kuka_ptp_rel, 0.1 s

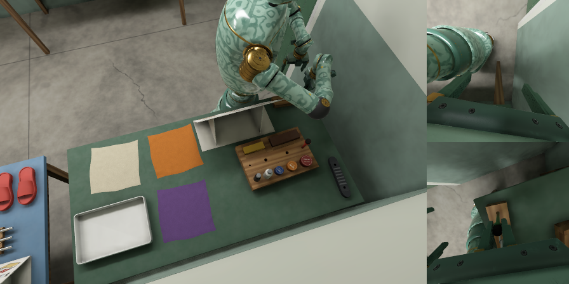R joints 80 15 -98 109 -140 101 36, 350 -8 902, 0 0 -100, 49 -87 0, 17. L joints 26 40 -61 135 86 -132 53, 255 154 847, 0 0 -100, 93 36 0, 110. Torso joints 361. Base. Camera 106 -910 2000, -12 37 -92, 95 31 0

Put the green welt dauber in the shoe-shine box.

R: PTP_REL {A1 0.59, A2 0.04, A3 0.34, A4 0.38, A5 0.46, A6 0.47, A7 -0.04}
R: GRIP(9.7)
